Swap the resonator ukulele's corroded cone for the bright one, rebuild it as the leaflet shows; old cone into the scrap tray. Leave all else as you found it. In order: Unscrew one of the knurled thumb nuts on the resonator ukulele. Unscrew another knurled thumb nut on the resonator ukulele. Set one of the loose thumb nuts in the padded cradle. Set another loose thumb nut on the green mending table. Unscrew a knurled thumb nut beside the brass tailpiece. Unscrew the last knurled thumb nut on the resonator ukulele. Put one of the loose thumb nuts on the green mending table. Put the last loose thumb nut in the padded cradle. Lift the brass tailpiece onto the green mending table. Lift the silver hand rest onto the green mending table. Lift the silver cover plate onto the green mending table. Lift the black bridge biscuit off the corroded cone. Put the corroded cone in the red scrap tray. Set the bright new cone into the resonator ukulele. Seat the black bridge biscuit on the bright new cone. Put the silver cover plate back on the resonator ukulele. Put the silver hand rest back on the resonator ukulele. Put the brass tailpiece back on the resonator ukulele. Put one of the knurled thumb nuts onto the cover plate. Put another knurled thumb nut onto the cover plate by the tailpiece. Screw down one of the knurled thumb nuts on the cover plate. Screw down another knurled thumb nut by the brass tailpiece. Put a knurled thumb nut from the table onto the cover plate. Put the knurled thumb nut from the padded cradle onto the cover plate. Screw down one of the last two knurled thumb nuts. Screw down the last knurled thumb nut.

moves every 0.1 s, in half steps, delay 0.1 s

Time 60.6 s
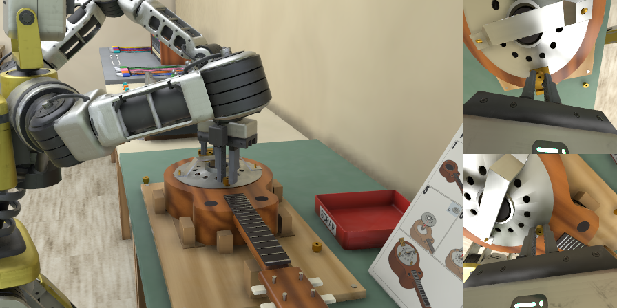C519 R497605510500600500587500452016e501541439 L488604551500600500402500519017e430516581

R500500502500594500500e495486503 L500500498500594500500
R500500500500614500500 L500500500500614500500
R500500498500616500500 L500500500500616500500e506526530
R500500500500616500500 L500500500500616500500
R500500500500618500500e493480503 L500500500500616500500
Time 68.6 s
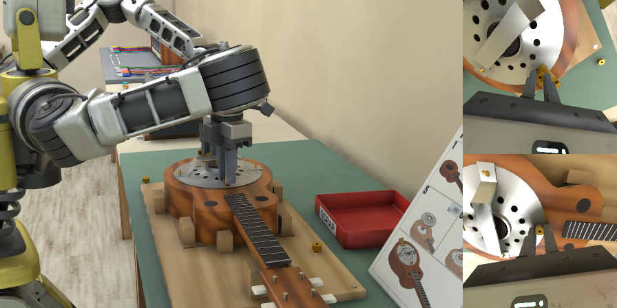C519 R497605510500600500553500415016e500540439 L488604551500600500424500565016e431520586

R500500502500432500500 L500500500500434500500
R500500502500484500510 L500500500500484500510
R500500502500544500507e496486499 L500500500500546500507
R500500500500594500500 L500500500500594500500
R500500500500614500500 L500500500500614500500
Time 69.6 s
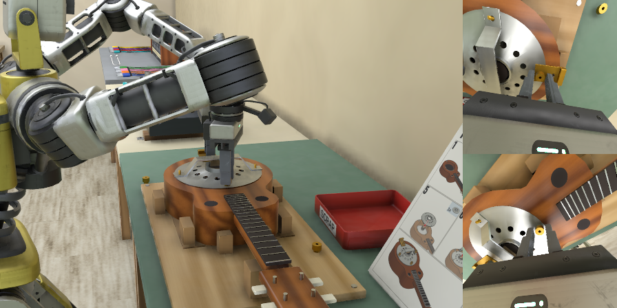C519 R497605510500600500472500404023e499537439 L487604551500600500497500600023e433525591

R500500500500568500500 L500502500500566500500
R500500500500516500477 L500500500500514500477
R500500500500454500500e502500502 L500498500500454500500e496484489
R500500500500406500500 L500500500500406500500
R500500500500386500500 L500500500500386500500
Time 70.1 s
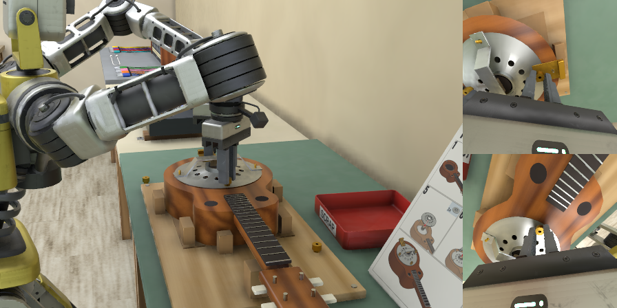C519 R497605510500600500457500410016e499535440 L488604551500600500513500599017e433528593

R500500500500384500500 L500500500500384500500
R500500500500384500500e504510499 L500500500500384500500e494468468
R500500500500382500500 L500500500500382500500
R500500500500382500500 L500500498500382500500
R500500500500392500500 L500500498500392500500
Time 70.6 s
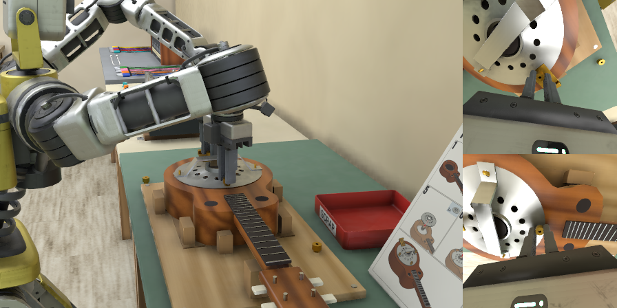C519 R497605510500600500562500422016e500539439 L488604551500600500417500555016e431520586

R500500502500432500500 L500500500500434500500
R500500502500484500510e500496502 L500500500500486500510
R500500502500546500507 L500500498500546500506
R500500500500594500500 L500500498500594500500
R500500500500614500500e494484501 L500500502500612500500
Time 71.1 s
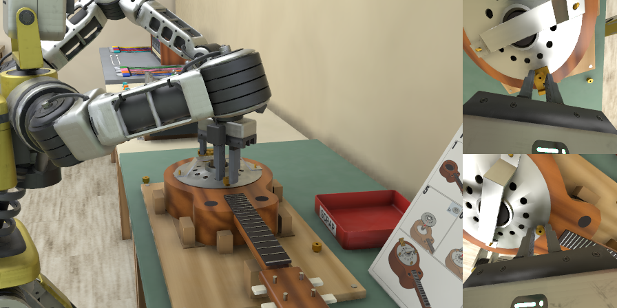C519 R497605510500600500580500440023e501541439 L488604551500600500406500533022e431518583

R500500500500616500500 L500500502500616500500e505526527
R500500500500616500500 L500500500500618500500
R500500500500618500500 L500500498500616500500
R500500500498618500500e495482505 L500500500500616500500
R500500500500608500500 L500500502500608500500
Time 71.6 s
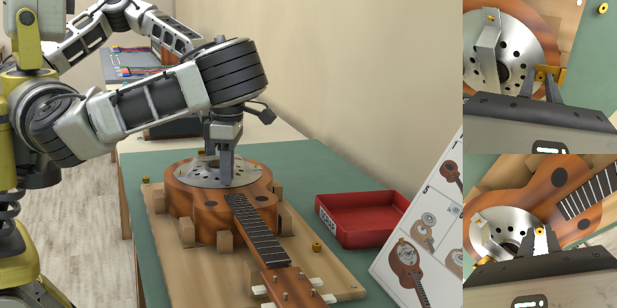C519 R497605510500600500472500404023e499537439 L488604551500600500497500600022e433526591

R500500500500568500500 L500500502500568500500
hold
hold
hold
R500500500500450500477 L500500498500450500477
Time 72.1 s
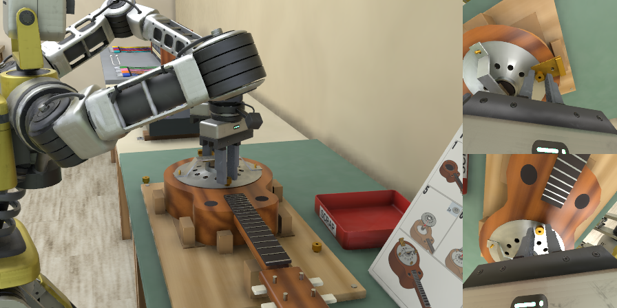C519 R497605511500600500436500423023e499535440 L488604551500600500538500593022e433530594

R500500500500402500500e505510497 L500500498500402500500e494472480
R500500500500384500500 L500500500500386500500
R500500500500382500500 L500500500500384500500
R500500500500384500500e505514497 L500500500500382500500
R500500500500384500500 L500500500500382500500
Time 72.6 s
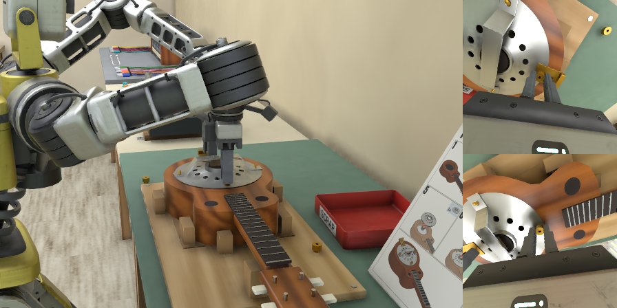C519 R497605510500600500511500401016e500538439 L488604551500600500459500591017e432524590

R500500500500382500500 L500500498500384500500e493468462
R500500500500390500500 L500500498500392500500
R500500502500432500500 L500500500502432500500
R500500502500484502510 L500500500500484500510
R500500502500546500507e496486501 L500500498500546500506
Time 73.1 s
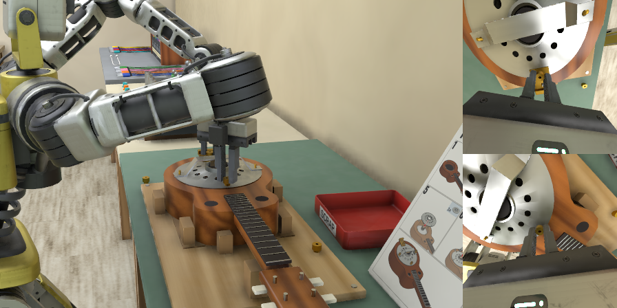C519 R497605510500600500588500452019e501542439 L488604551500600500402500519019e431517582

R500502500500594500500 L500500500500594500500
R500500500500614500500 L500500502500614500500
R502500500500618500500 L500500502500616500500
R500500500500618500500e493482503 L500500500500616500500
R500500500500616500500 L500500500500618500500
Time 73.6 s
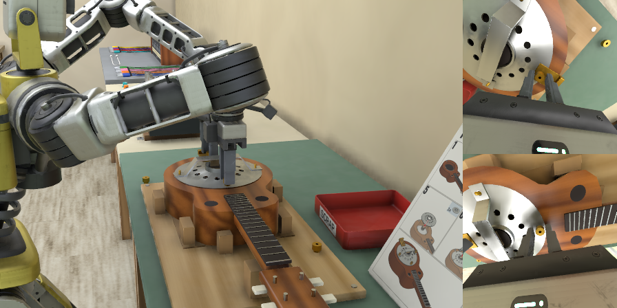C519 R498605511500600500527500404023e500539439 L487604551500600500445500584023e432523589

R500498500500616500500 L500500500500618500500e506524520
R500500500500608500500 L502500500500608500500
R500500500500568500500 L500500500500566500500
R500500500500516500477 L500500500500516500477
R500500500500454500500 L500500500500454500500
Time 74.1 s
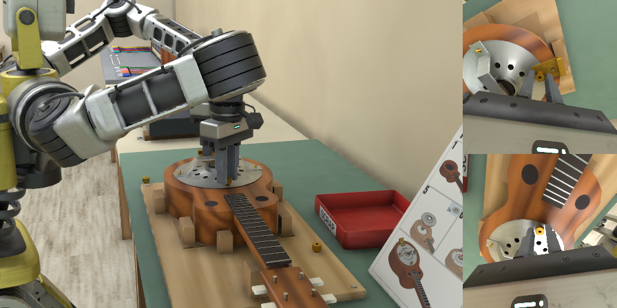C519 R498605511500600500436500423023e499535440 L488604551500600500537500593023e433529594

R500500500500406500500e504512499 L500500498500406500500
R500500500500386500500 L500500498500386500500
R500500500500384500500 L500500498500384500500e493468472
R500500500500382500500 L500500498500384500500
R500500500500382500500e504512499 L500500500500382500500
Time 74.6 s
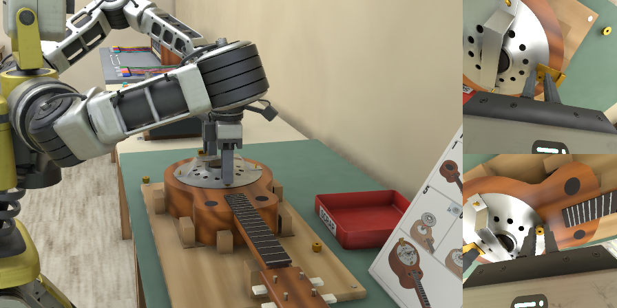C519 R497605510500600500522500402017e500538439 L488604551500600500449500586017e432524590

R500500500500384500500 L500500500500382500500
R500500500500392500500 L500500500502392500500
R500500500500432500500 L500500500502434500500
R500500500500484500510e498494502 L500500500500484500510
R500500502500546500506 L500500498500546500506
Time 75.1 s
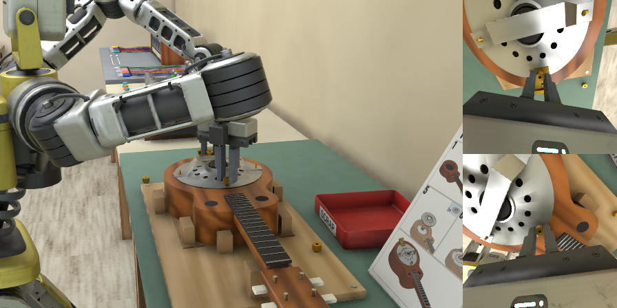C519 R498605510500600500588500452019e501542439 L488604551500600500402500519017e431517582

R500500500500594500500 L500500498500594500500
R500500500500614500500 L500500500500614500500
R500500500500616500500e493484503 L500500502500616500500e504526529
R500500500500616500500 L500500502500616500500
R500500500500618500500 L500500500500616500500
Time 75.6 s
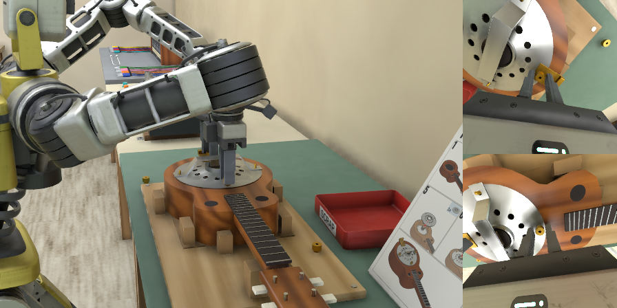C519 R497605510500600500516500401023e500539439 L488604551500600500455500589023e432523589

R500500500500618500500e493482503 L500500500500616500500
R500500500500608500500 L500500500500610500500
R500500500500566500500 L500500500500568500500
R500500500500516500477 L500502500500514500477
R500500500500454500500 L500500500500454500500e498484489
